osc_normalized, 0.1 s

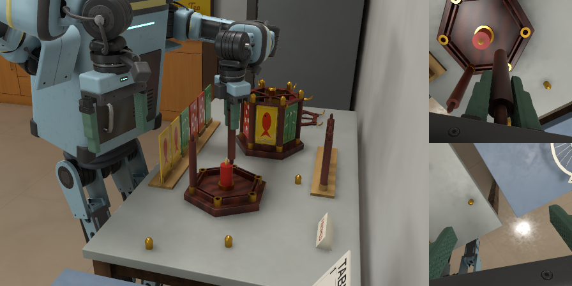R 412 -381 371, 0 0 -100, 0 -100 0, 110. L 400 41 248, 1 1 -100, 86 -50 0, 21. Base. Camera 956 -905 690, -49 76 -42, 84 54 0

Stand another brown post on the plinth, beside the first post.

[0.000, 0.000, 0.000, 0.000, 0.000, 0.000, -1.00, -0.008, -0.111, -0.117, 0.005, -0.011, -0.014, 1.00, 0.000, 0.000, 0.000]
